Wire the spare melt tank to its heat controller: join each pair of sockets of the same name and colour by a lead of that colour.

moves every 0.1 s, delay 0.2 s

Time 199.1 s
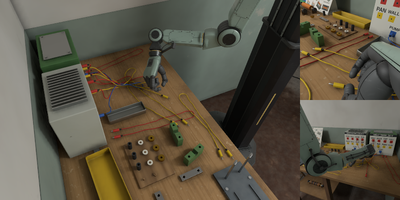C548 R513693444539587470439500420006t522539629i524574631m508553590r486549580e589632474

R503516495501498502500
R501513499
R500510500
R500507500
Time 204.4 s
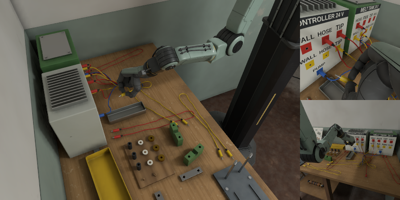C548 R470667410469591472433500574000t522544628i525567631m508554575r486551567e584630455

R478513486500514499500
R479514487501512499500
R481514489500510500500
R484513490500509500500
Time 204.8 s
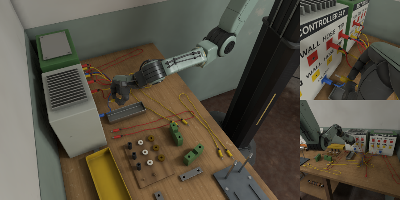C548 R460671404464591480452500588000t522544628i524567631m508554575r486551567e570622443

R486513491500508500500
R488510492500506500500
R491508494500504500500
R496504497500502500500
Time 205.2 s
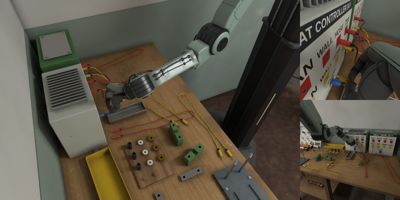C548 R453677399461591485465500593000t522544628i524567631m508554575r486551567e558613433

Rt504516491i504483489
Rt503513493i503486491
R500499501t502509496i502490494m500500499r500501499
Rt502508497i502491495
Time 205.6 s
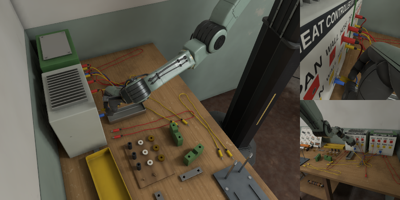C548 R451678398460591487467500594000t523544628i524567631m508554575r486551567e554608429

hold
Rm500500501r500500501
hold
hold
